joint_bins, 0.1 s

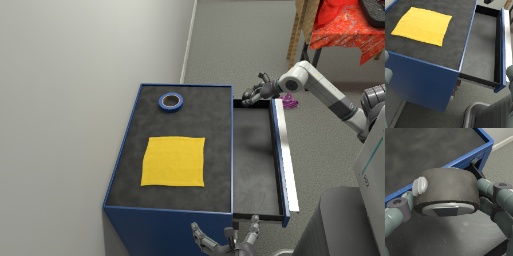R joints -24 19 54 128 -143 74 -89, 368 -591 1031, 64 -36 -68, -49 -87 0, 64, tips 0 -44 145, 12 36 146, -12 38 146. L joints 29 18 -4 132 80 -99 75, 467 95 1228, 18 -85 -50, -97 -23 6, 126, tips 0 75 145, 12 -74 147, -12 -74 147. Torso joints 347. Camera 481 412 1935, 10 -66 -74, -99 -9 -5

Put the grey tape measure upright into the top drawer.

126 123 123 123 124 118 125 99 128 128 128 128 128 128 128 128 128 128 128 128 128 128 128 128 255 128 128 128 128 128 128 128 128 128 127
